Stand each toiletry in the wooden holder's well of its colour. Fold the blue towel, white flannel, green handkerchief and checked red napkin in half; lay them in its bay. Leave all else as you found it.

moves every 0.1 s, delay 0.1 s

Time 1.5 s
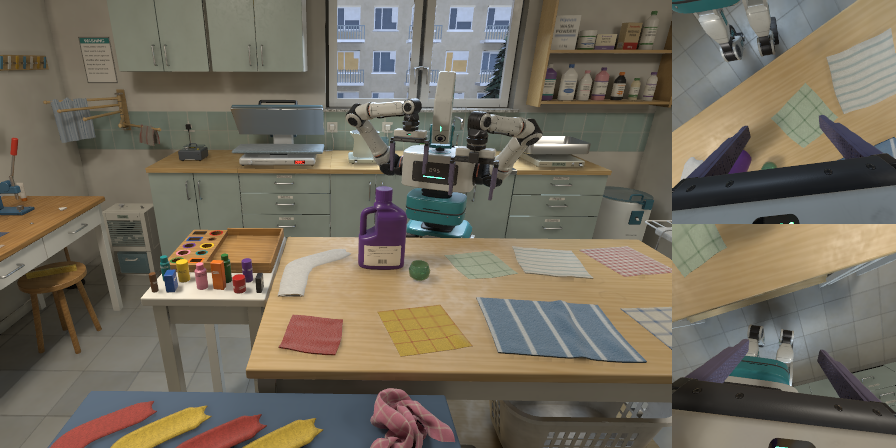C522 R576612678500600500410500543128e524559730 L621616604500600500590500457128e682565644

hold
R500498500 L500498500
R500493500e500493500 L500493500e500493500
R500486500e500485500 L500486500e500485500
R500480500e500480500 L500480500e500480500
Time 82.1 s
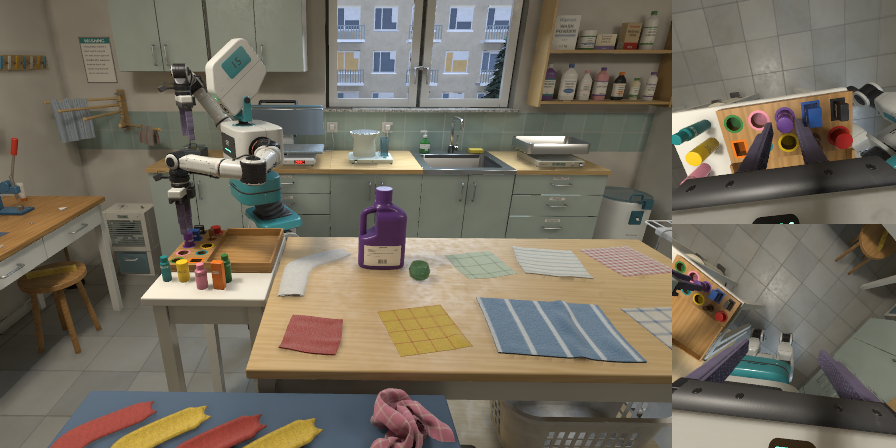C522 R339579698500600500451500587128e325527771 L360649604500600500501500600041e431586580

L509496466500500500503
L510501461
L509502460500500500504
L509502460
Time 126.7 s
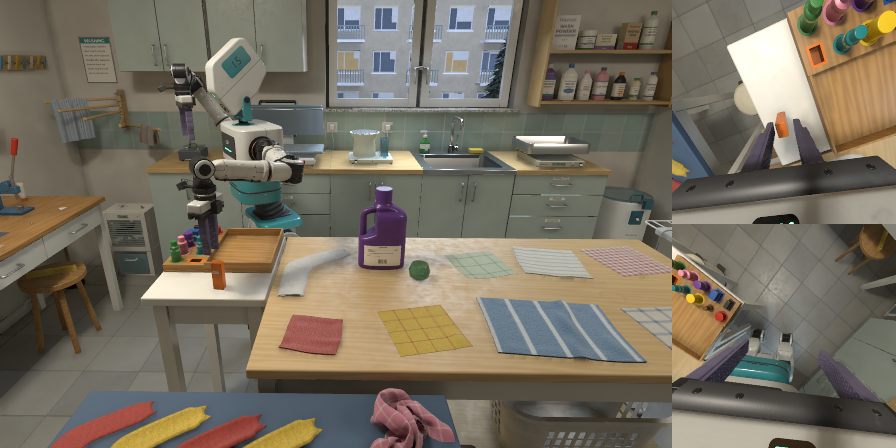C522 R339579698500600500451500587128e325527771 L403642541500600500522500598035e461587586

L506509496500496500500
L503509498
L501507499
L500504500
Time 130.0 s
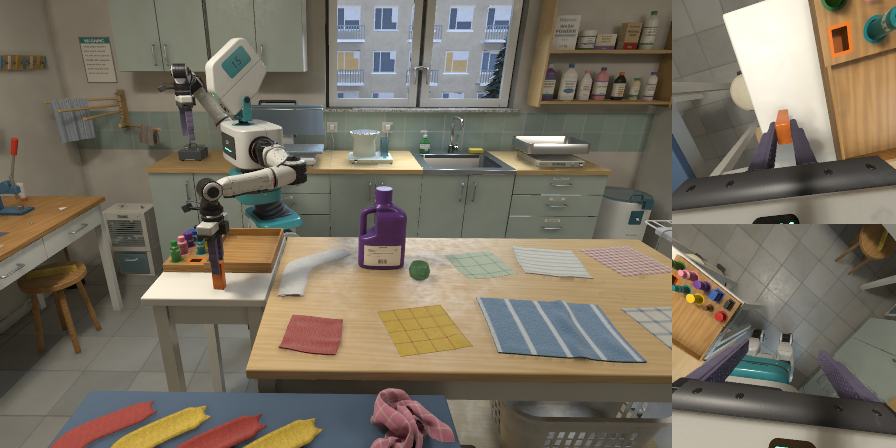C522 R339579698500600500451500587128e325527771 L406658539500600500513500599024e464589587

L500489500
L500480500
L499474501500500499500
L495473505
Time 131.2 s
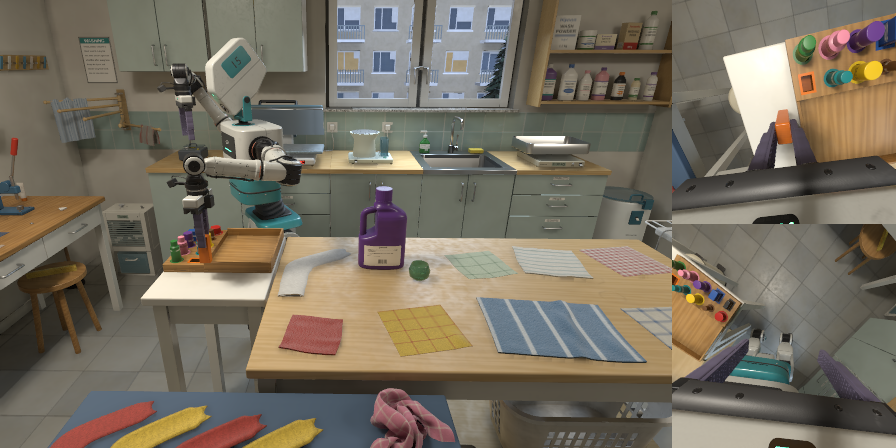C522 R339579698500600500451500587128e325527771 L391642557501600499507501600024e459588585

L475500529500497500500
L479503525500498500500
L484504519500498501500
L490508512
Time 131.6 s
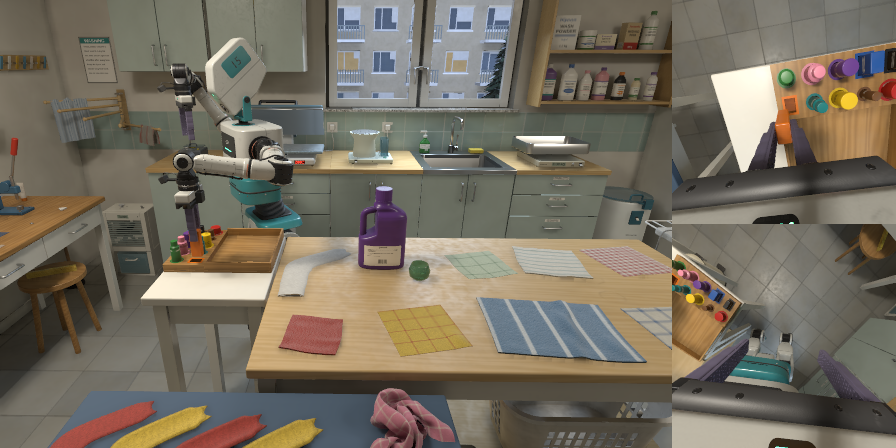C522 R339579698500600500451500587128e325527771 L380643569501600499502501600024e452587583

L495511507
L498510503501500500500
L499507501
L500504500
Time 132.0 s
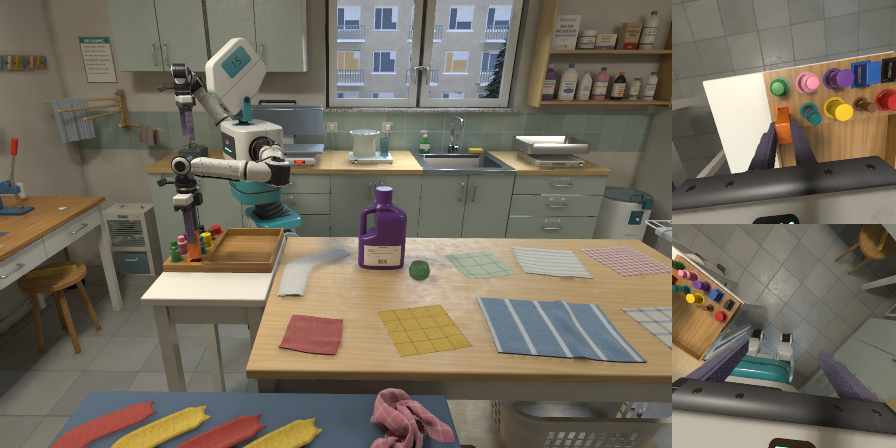C522 R339579698500600500451500587128e325527771 L377647573500600500501500600024e451588582

hold
L500500500
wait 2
L500502500
L500504500
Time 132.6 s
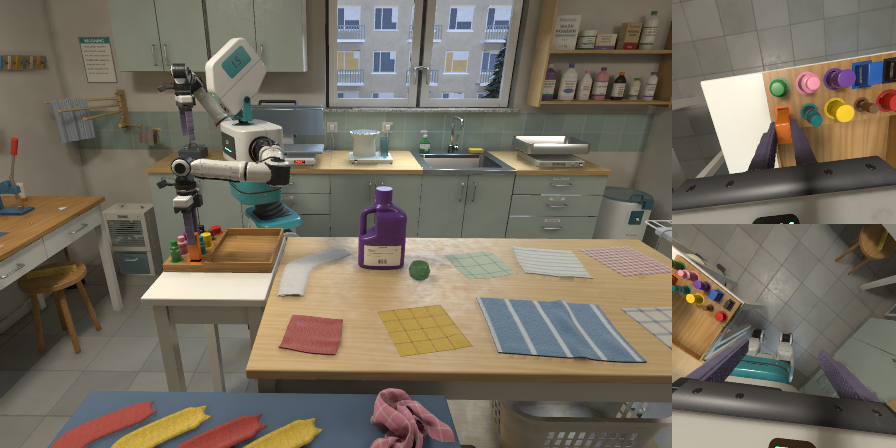C522 R339579698500600500451500587128e325527771 L377648573500600500501500600024e451588582

L500505499
L500505499
L500505500
L500505501
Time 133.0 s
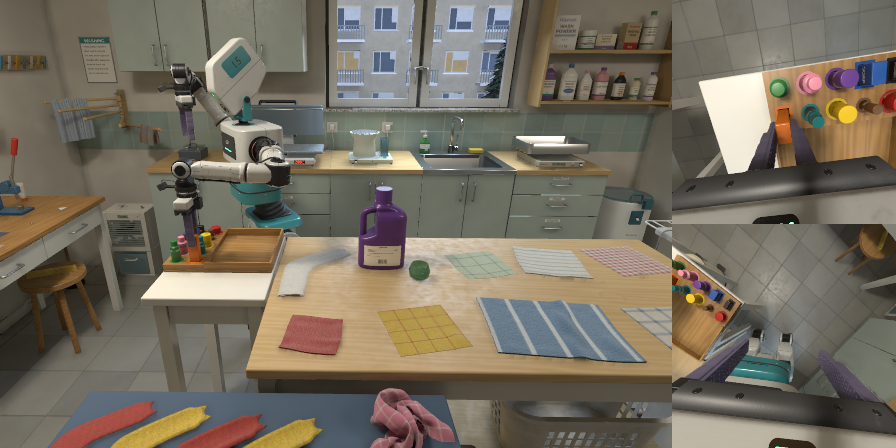C522 R339579698500600500451500587128e325527771 L377650573500600500501500600024e451589582

L500505500
L500505500
L500505500
L500505500
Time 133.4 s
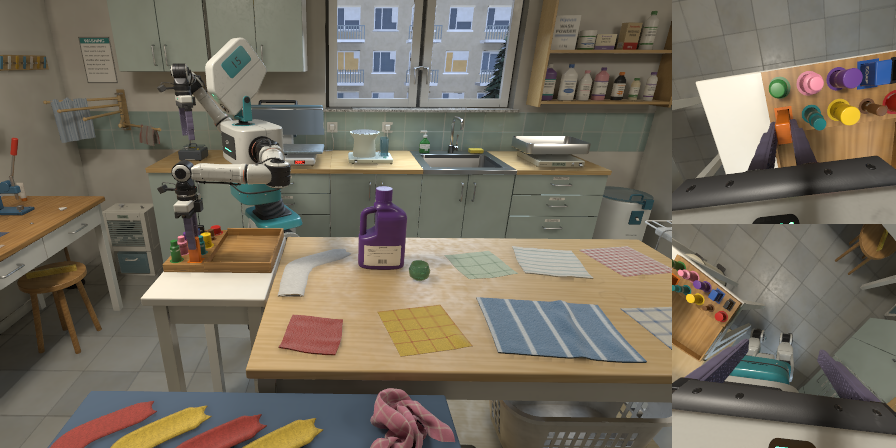C522 R339579698500600500451500587128e325527771 L377653573500600500501500600024e451589582

L500505500
L500505500
L500504500
L500504500
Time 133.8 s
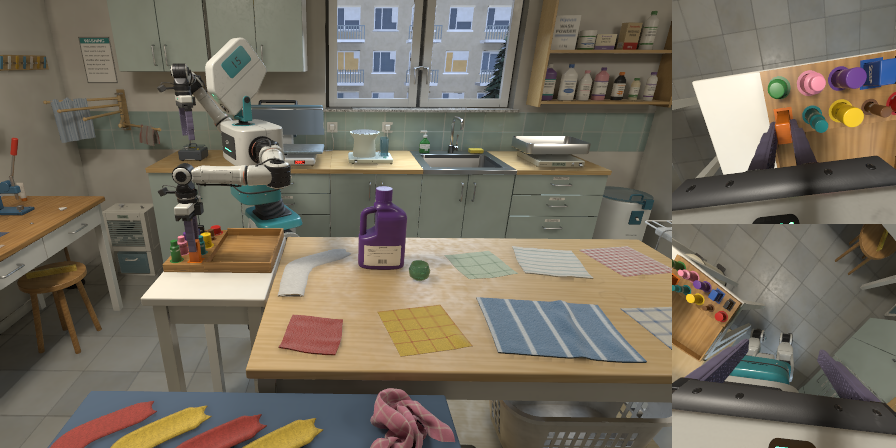C522 R339579698500600500451500587128e325527771 L377655573500600500501500600024e451590582

hold
L500500500
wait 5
L500500500500500500509
hold
hold
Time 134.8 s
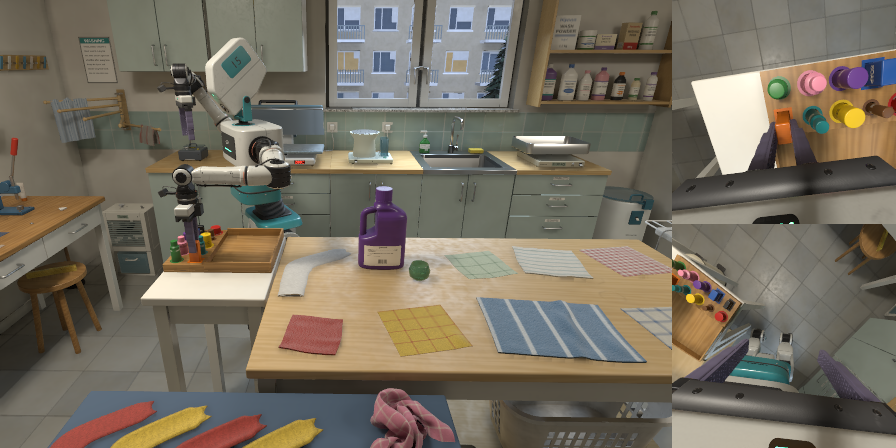C522 R339579698500600500451500587128e325527771 L377656573500600500501500600024e451590582

hold
hold
hold
L500495500
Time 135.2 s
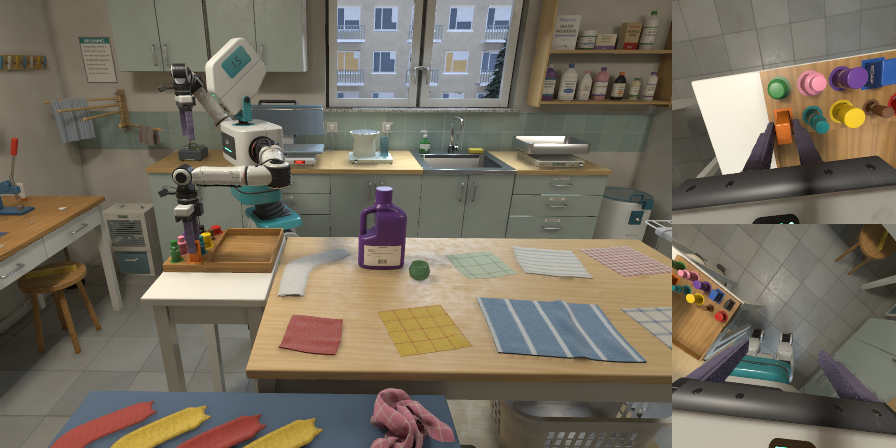C522 R339579698500600500451500587128e325527771 L377656573500600500501500600033e451590582

L500489500
L500480500
L500471500
L500465500500499500500
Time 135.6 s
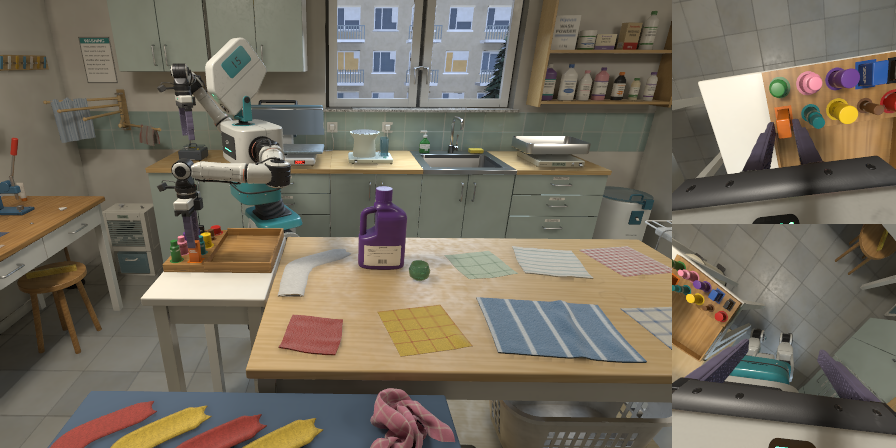C522 R339579698500600500451500587128e325527771 L377649573500600500501500600033e451589582

L499461501
L497462504
L494467507500499500505
L488475515500497500500
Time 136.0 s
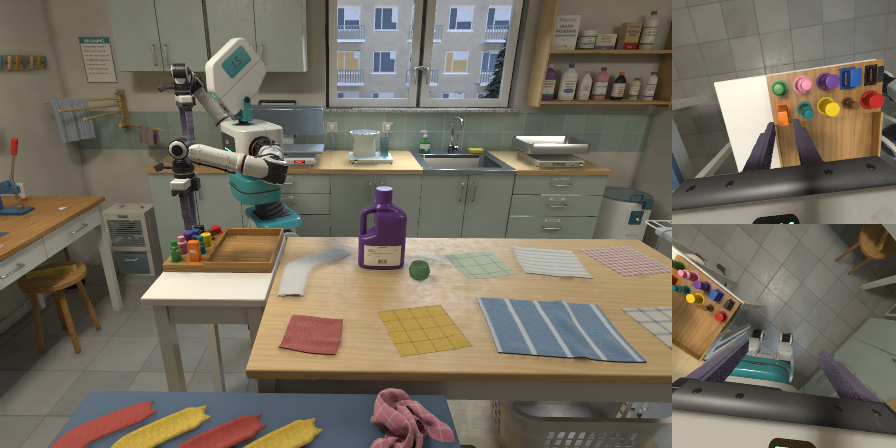C522 R339579698500600500451500587128e325527771 L376632574500600500500500600033e448586582

L481481523500494500509
L477486529500493499500
L475488531500493500504e472492498
L474488531500493500500e471488500
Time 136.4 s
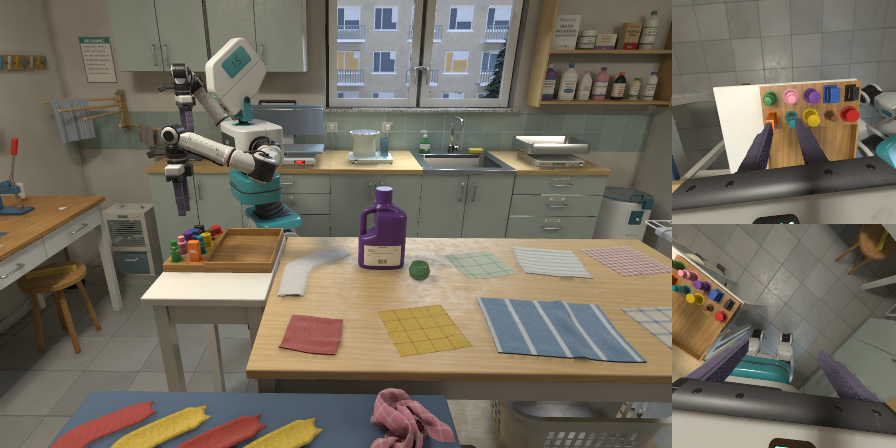C522 R339579698500600500451500587128e325527771 L367624585500600500491500600046e438584580

L475488531500493500504e472483502
L475488530500493500500e473479504
L475488530501494500505e473476506
L475489530501494501500e474479507
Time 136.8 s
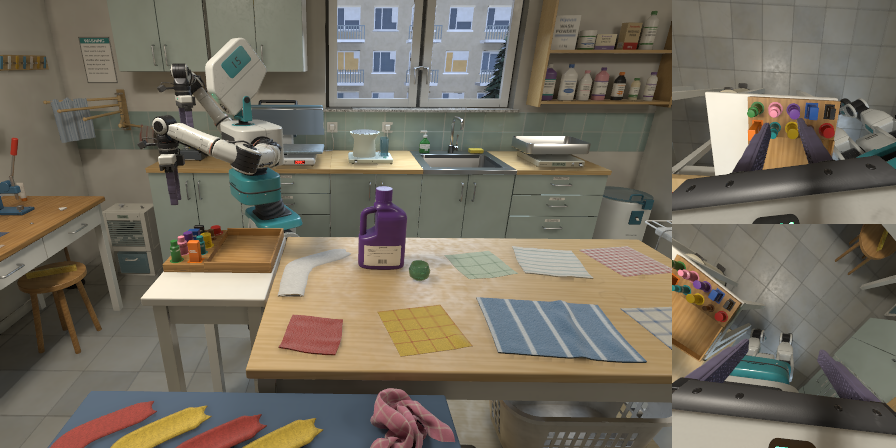C522 R339579698500600500451500587128e325527771 L356619598501600499481501598055e426577581

L476489529500493501500e475479509
L478490527500494500500e476481510
L481491523501495500505e477488509
L484492519501496501500
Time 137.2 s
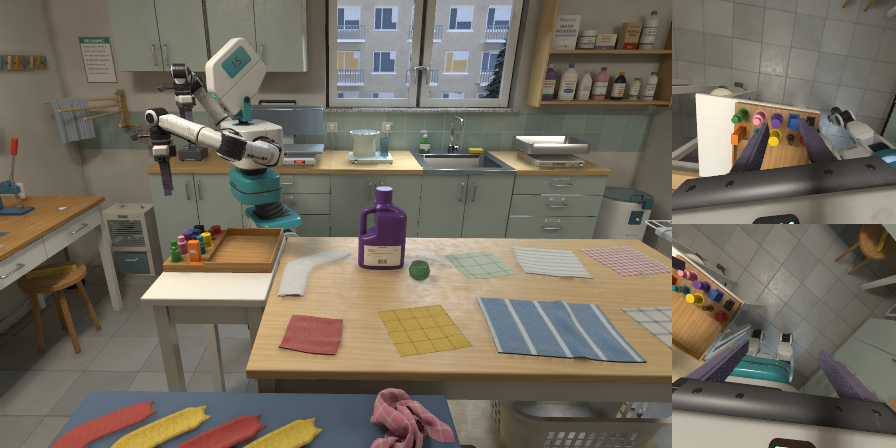C522 R339579698500600500451500587128e325527771 L345614611501600499471501596060e414567585

L488494515500497501500
L492496511500498500500
L494498507500498500500
L497499503
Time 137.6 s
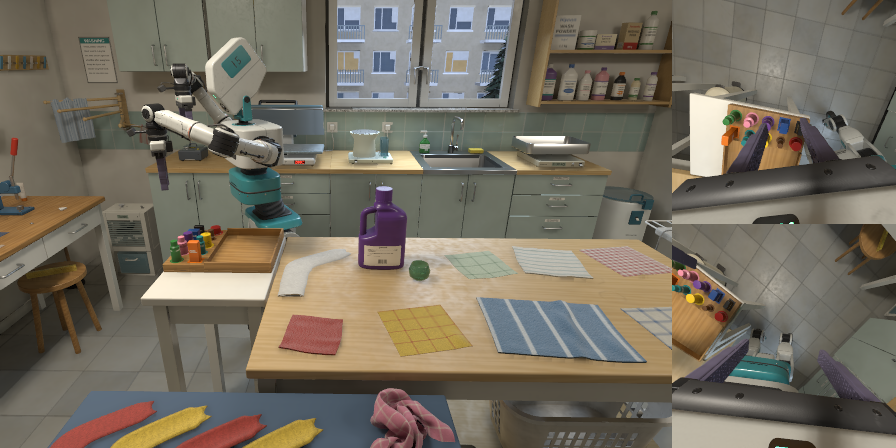C522 R339579698500600500451500587128e325527771 L341612617501600500467500594060e407565588

hold
hold
hold
B498500497
B492500487
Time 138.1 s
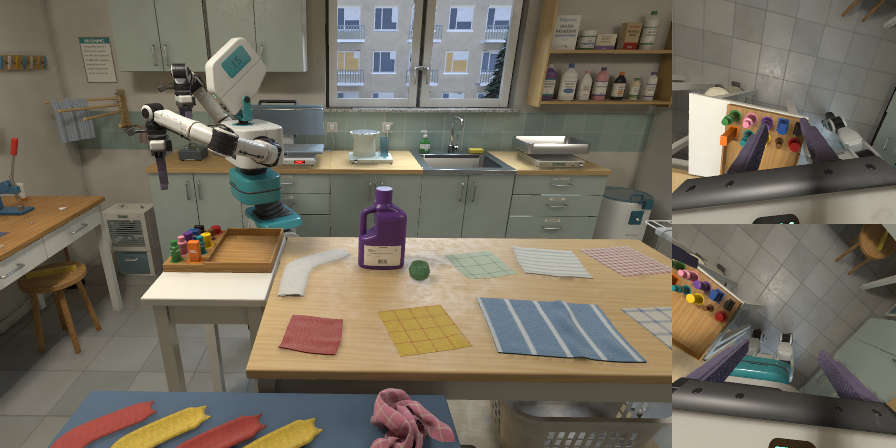C522 R339579698500600500451500587128e325527771 L340611617500600500466500594060e406564588

B484500474
L500499502 B476501461
B469502450
R501500501 B463502440
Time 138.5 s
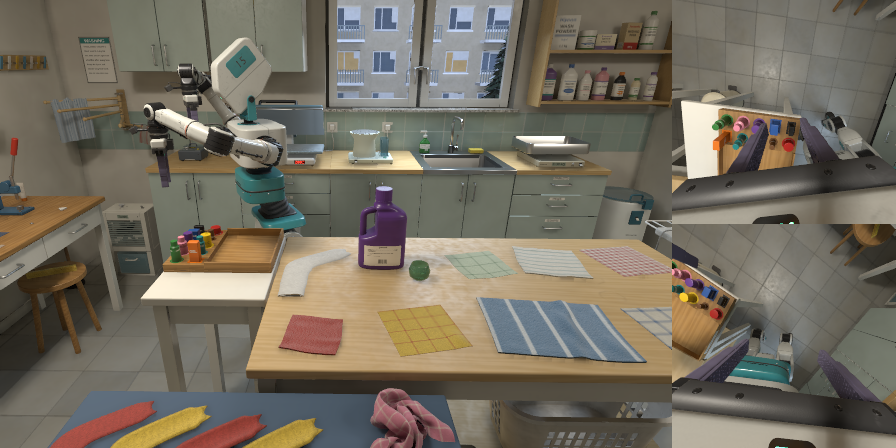C522 R345579709500600500459500591128e335527780 L338611628500600500475500597060e402564592

R501500501 B458502433
B456503429
L501499501 B456503428
L500500500 B457503429
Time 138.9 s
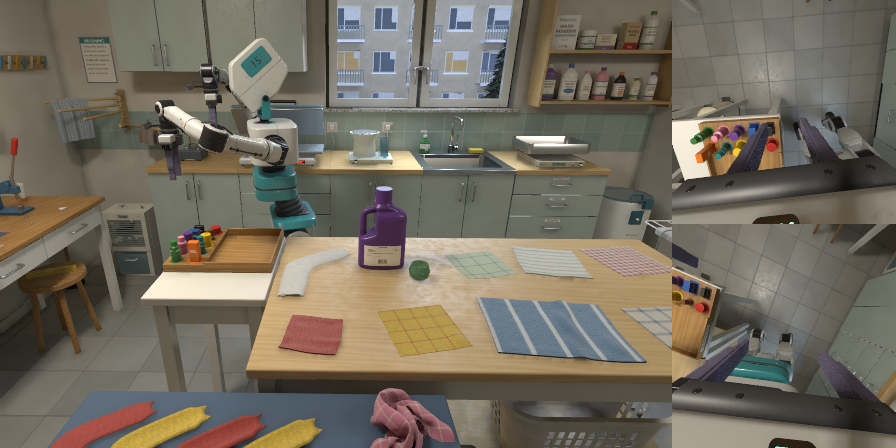C522 R362579731500600500479500598128e366527802 L339611654500600499496501600060e394564604

B459503433
B463502440
B468501449
B475501459
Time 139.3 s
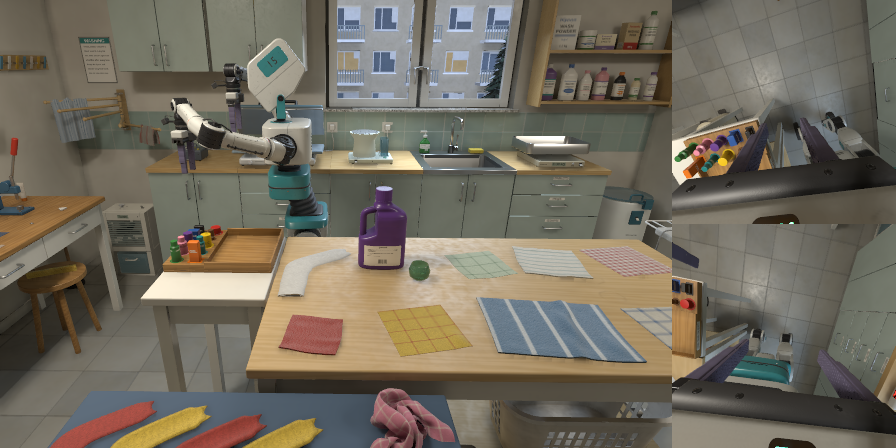C522 R383579748500600500499500600128e402527817 L344611677500600499516501599060e388564618

L499501498 B483501472
R498500499 B492500485
L499501498 B496500496
B494500501
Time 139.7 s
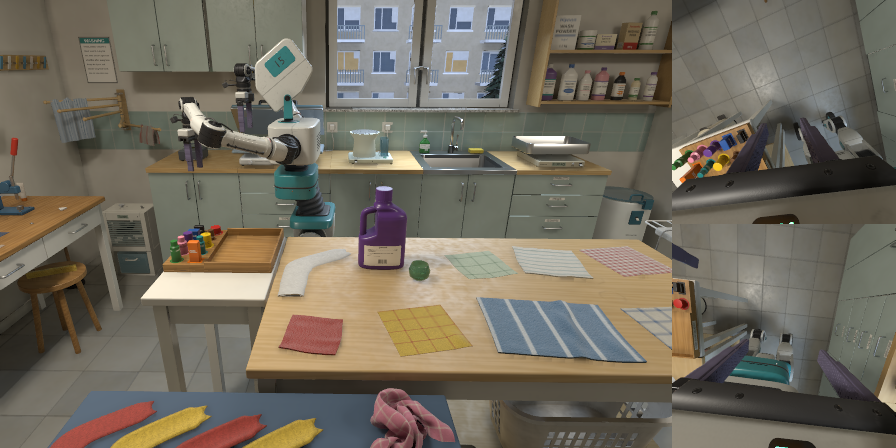C522 R391579753500600500506500600128e419527822 L347611685500600499523501597060e386564625

B488500501
B481500500
B474500500
B467500500
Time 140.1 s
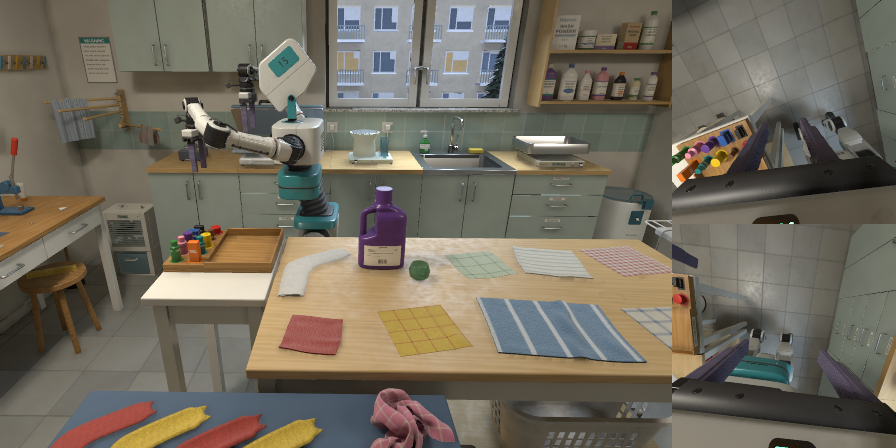C522 R396579753500600500506500600128e423527821 L353612684500600500523500597060e391564624

B461500500
B456500500
B452500500
B447500500
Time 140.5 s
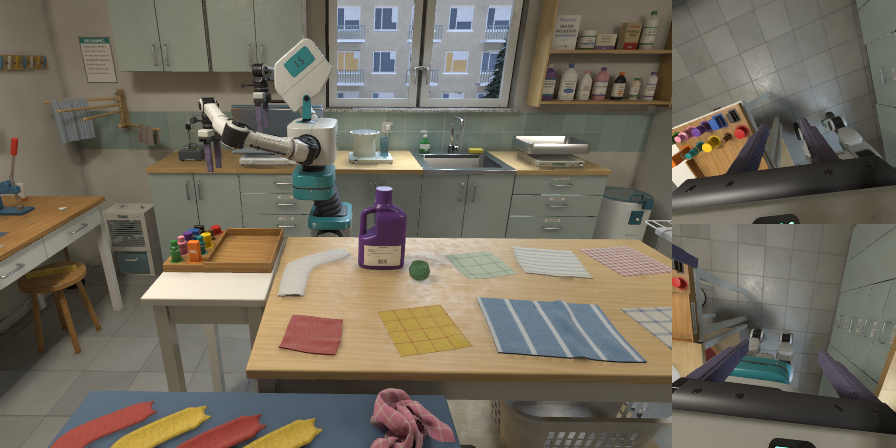C522 R414579752500600500506500600128e440527820 L371612683500600500523500597060e408564623

B443500500
B439500501
B436500501
B434500500
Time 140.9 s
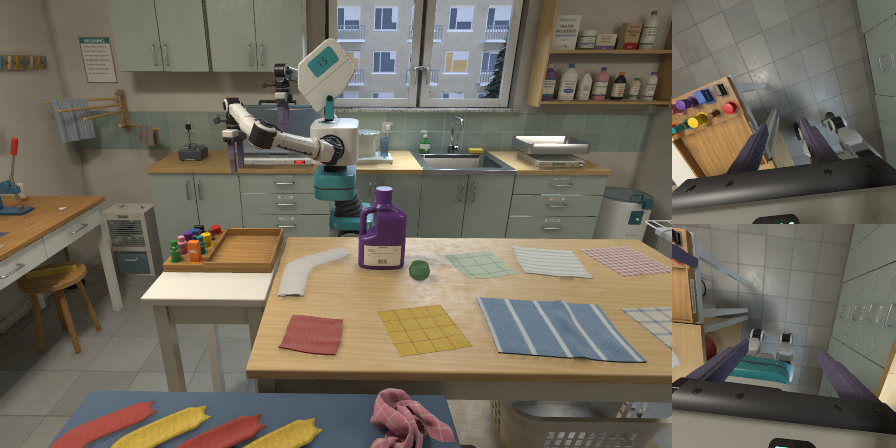C522 R441579750500600500506500600128e465527818 L397612681500600500523500597060e433564621

B432500500
B430500500
B429500500
B429500501
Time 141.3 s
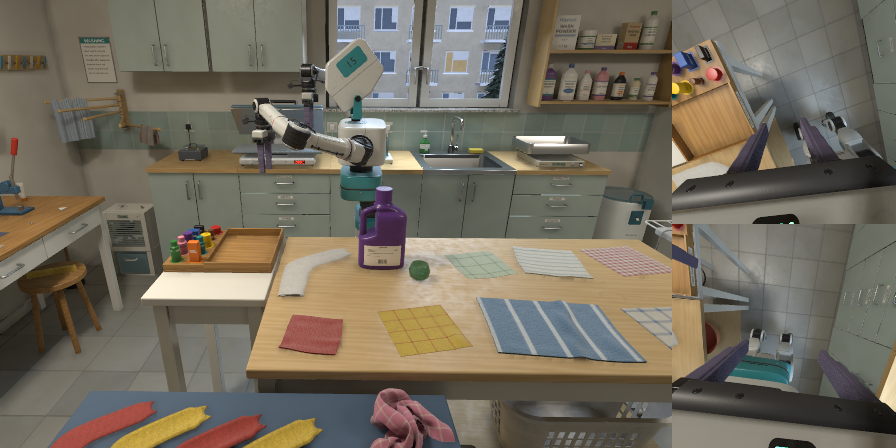C522 R471579748500600500506500600128e495527817 L428612679500600500523500597060e464564619

B430500501
B431500500
B433500500
B435500500
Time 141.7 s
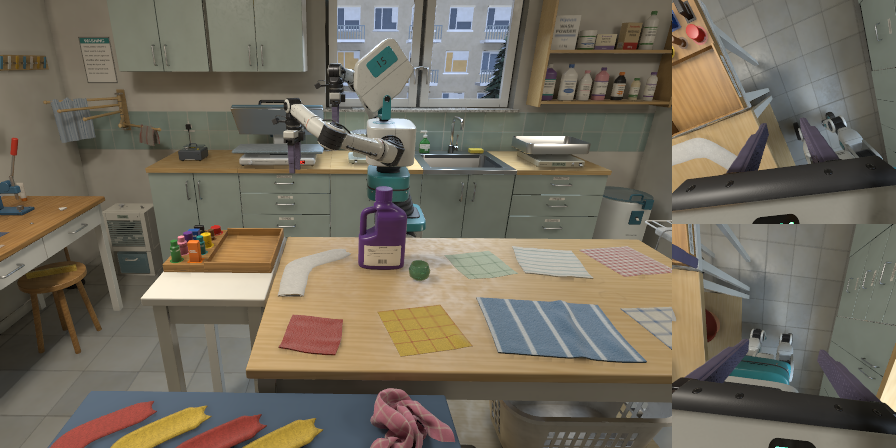C522 R503579746500600500506500600128e527527815 L460611677500600500523500597060e496564618

B438500500
B441500501
B445500501
B450500500
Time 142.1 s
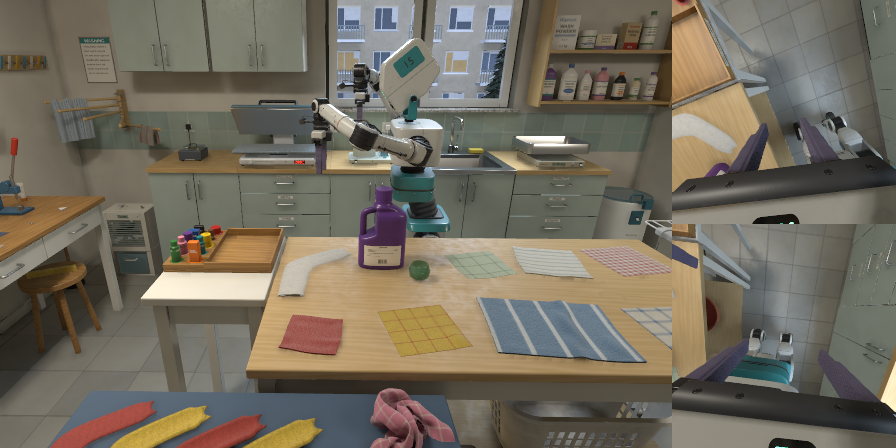C522 R530579745500600500506500600128e555527813 L487611676500600500523500597060e524564616

B455500500
B460500500
B466500500
B472500500
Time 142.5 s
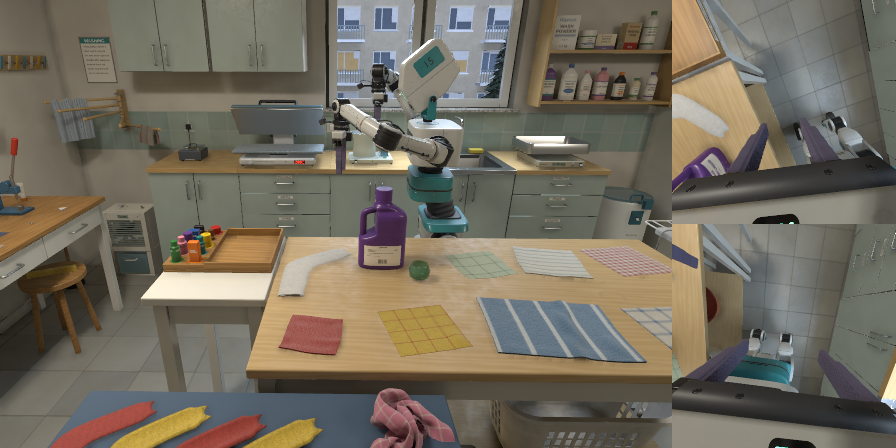C522 R550579744500600500506500600128e575527812 L507611675500600500523500597060e545564615

B478500500
B484500500
B491500500
hold
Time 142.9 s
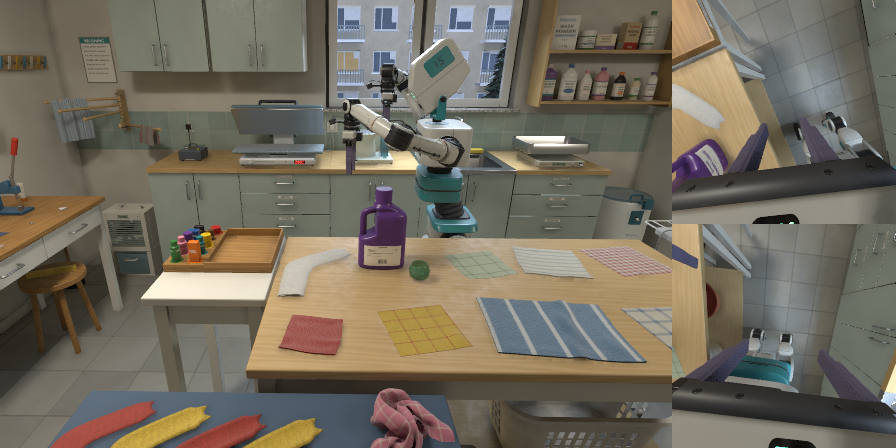C522 R559579743500600500506500600128e586527811 L516611674500600500523500597060e555564614

hold
hold
hold
hold
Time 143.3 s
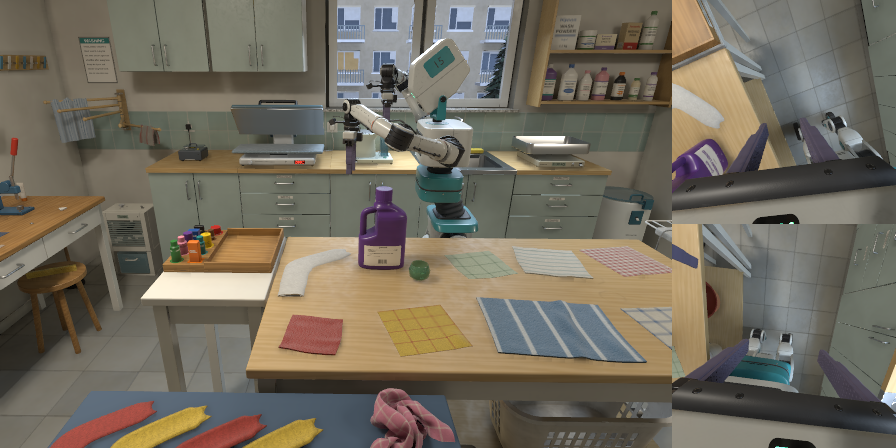C522 R558579743500600500506500600128e586527811 L515612674500600500523500597060e555564614

hold
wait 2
B500500504
B500500511
B500500517
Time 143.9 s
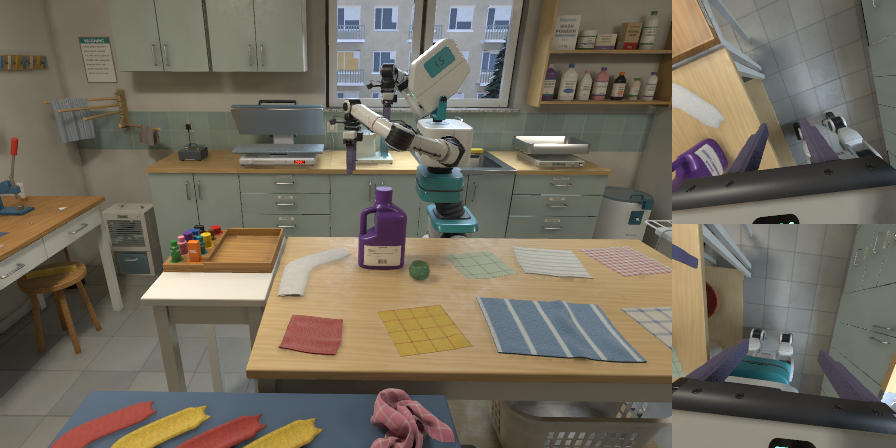C522 R558579743500600500505500600128e586527811 L516611674500600500522500597060e556564614

B500500523
L500500499 B500500530
B500500536
R500500499 B500500541
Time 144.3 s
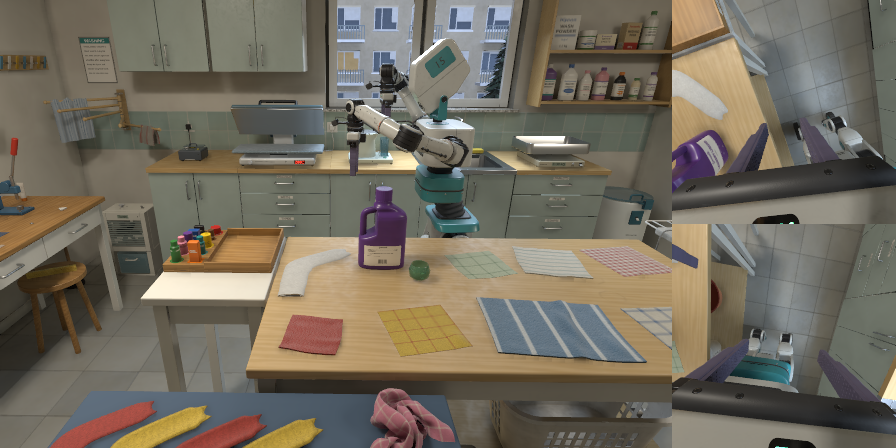C522 R557579738500600500498500600128e579527808 L519611666500600500515500599060e564564609

B500500547
L501500500 B500500552
B500500557
B500500561
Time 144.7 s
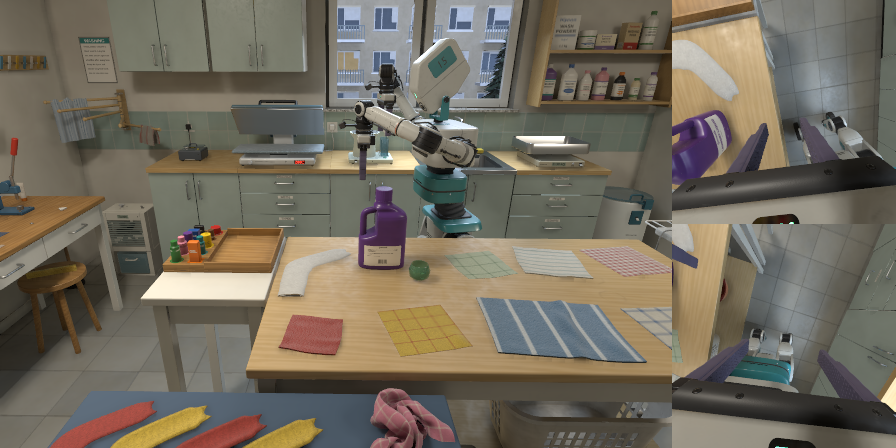C522 R555579727500600500484500599128e567527799 L528612650500600500501500600060e580564600

B500500565
L500500499 B500500569
B500500573
R500500499 B500500576
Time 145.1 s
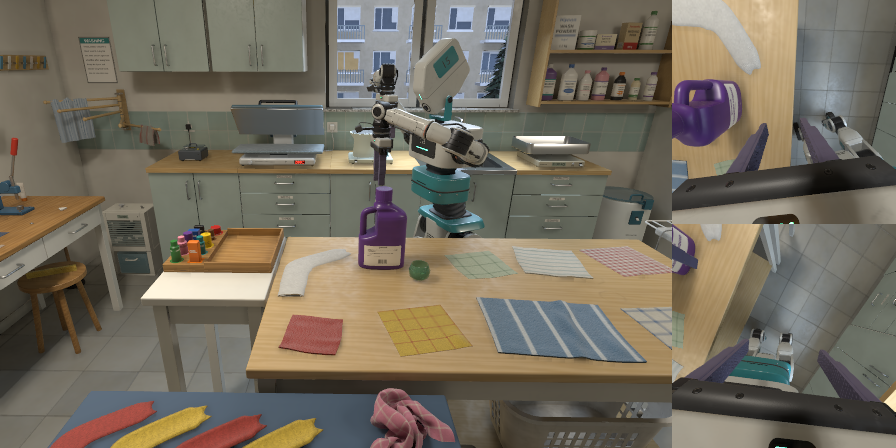C522 R555579711500600500464500593128e552527785 L544611631500600500481500598060e605564592

B500500578
B500500579
B500500581
B500500582
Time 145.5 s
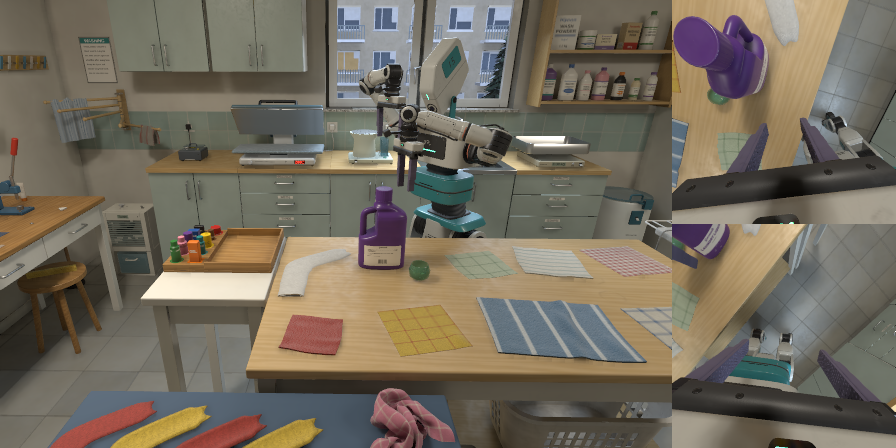C522 R558579693500600500443500582128e538527764 L567612612500600500458500591060e636564590

B500500583
B500500583
B500500582
B500500580
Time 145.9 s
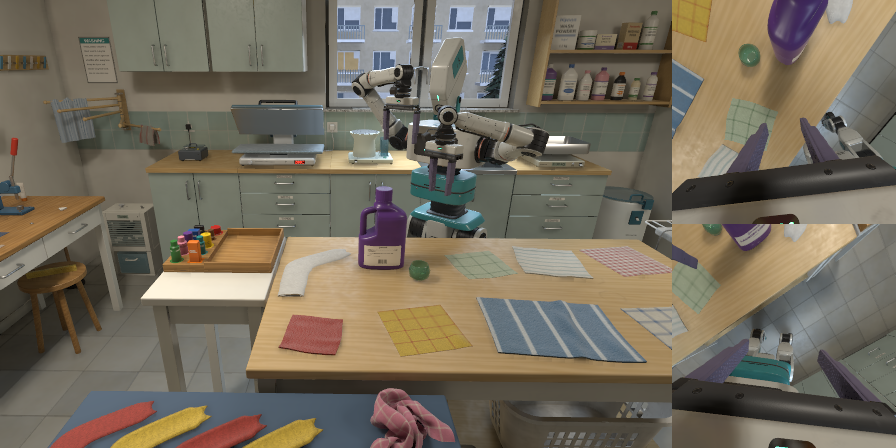C522 R567579675500600500424500565128e530527739 L596612599500600500436500577060e668564595

B500500579
B500500577
B500500574
B500500571
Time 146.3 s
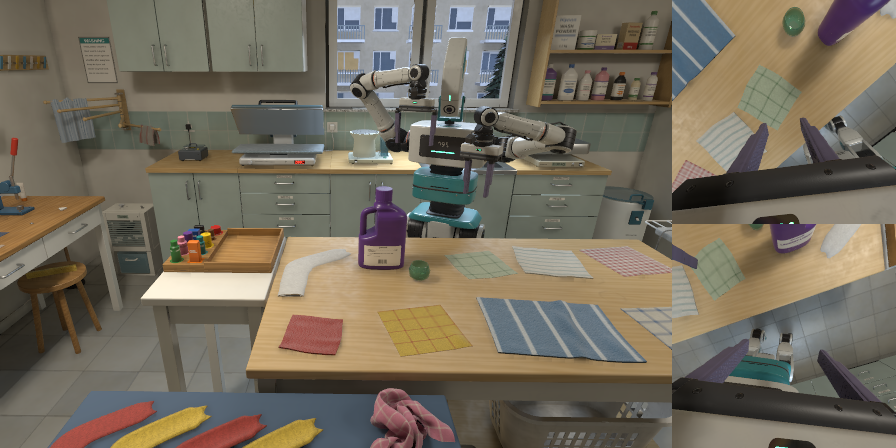C522 R580579661500600500410500544128e528527713 L626612595500600500419500559060e697564608

B500500568
B500500564
B500500560
B500500555
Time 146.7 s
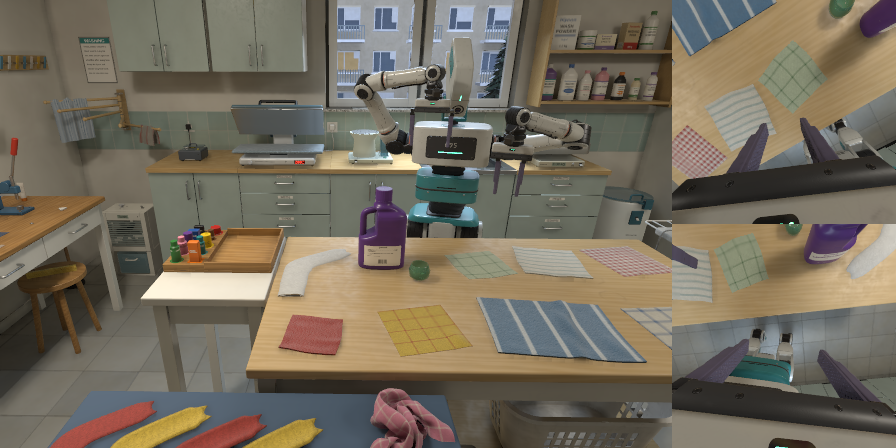C522 R593579651500600500403500524128e531527691 L653612597500600500409500540060e719564625

B500500550
L499500500 B500500545
B500500539
R499500500 B500500533
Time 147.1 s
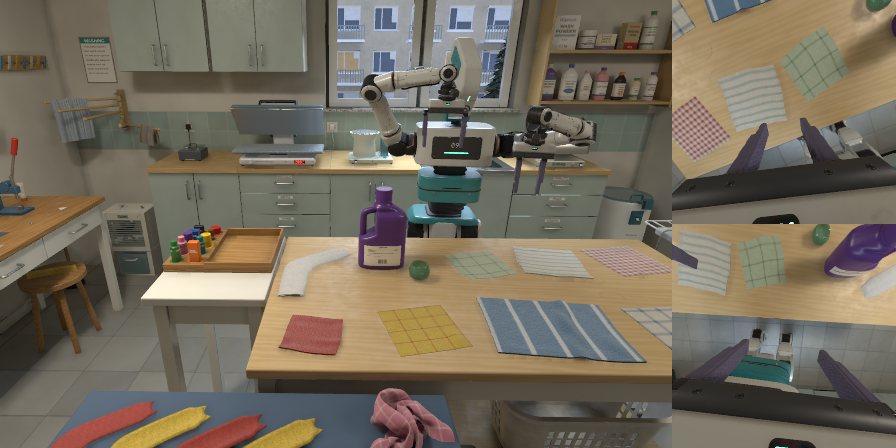C522 R604579646500600500400500508128e536527676 L672612602500600500403500525060e733564640

B500500527
B500500521
L499500500 B500500515
R499500501 B500500508
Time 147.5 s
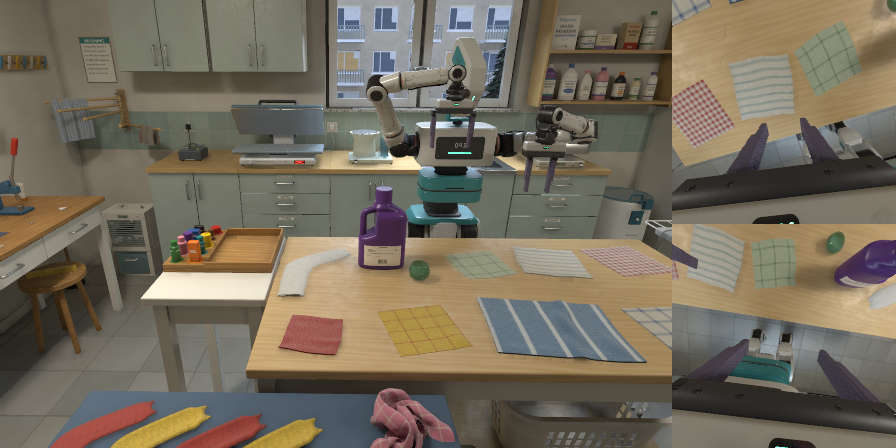C522 R610579644500600500400500500128e540527668 L682612606500600500401500517060e739564649

hold
B501500500
B503500500
B504500499
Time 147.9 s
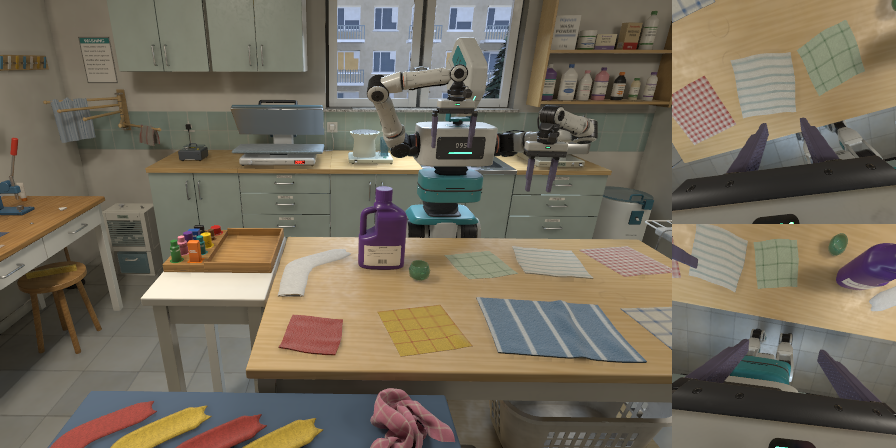C522 R611579644500600500400500498128e541527667 L683611606500600500401500515060e740564651

B505500499
B507500499
B508500499
B509500499
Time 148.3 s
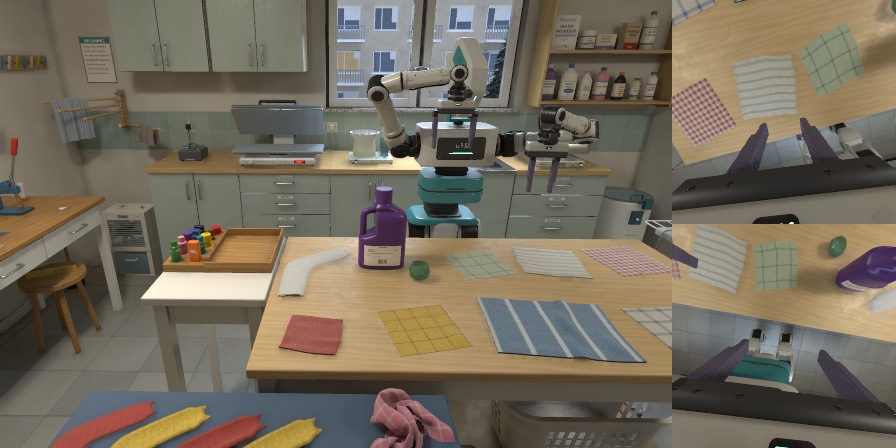C522 R611579642500600500400500498128e541527664 L683611604500600500401500516060e740564648

B509500499
B510500499
B510500499
B510500499
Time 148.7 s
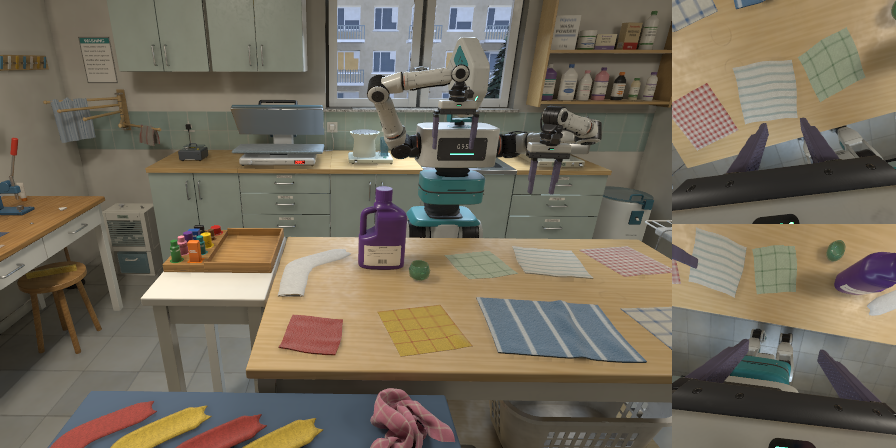C522 R610579638500600500400500499128e540527661 L682611600500600500401500516060e739564643

B510500498
B509500498
B508500499
B507500499
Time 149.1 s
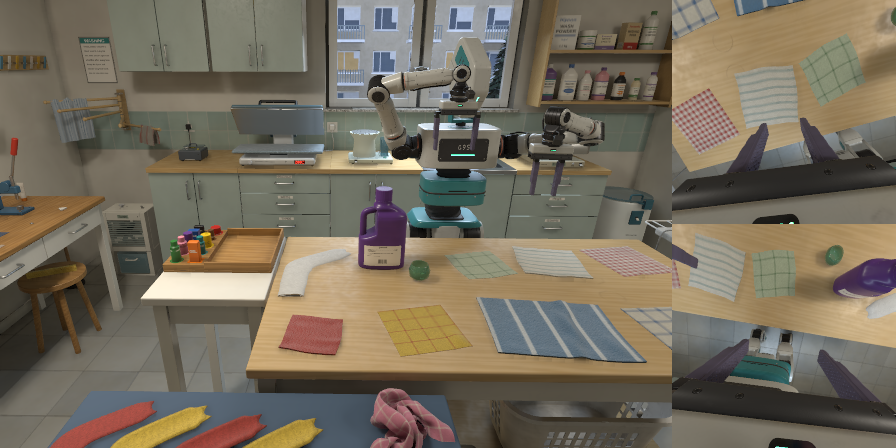C522 R610579633500600500400500499128e540527657 L682612595500600500401500516060e739564638

B507500499
B506500499
B504500500
B502500500
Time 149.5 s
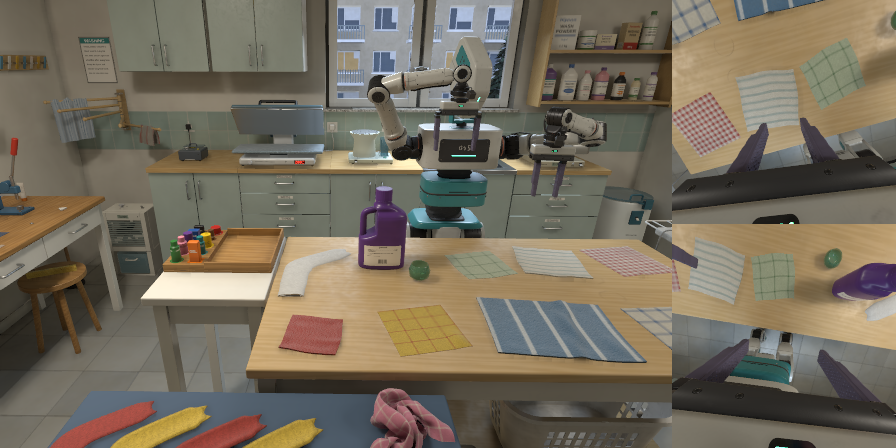C522 R610579630500600500400500499128e540527654 L682612592500600500401500517060e739564635

hold
hold
hold
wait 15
R501504498500499500497 L497502498500499500500
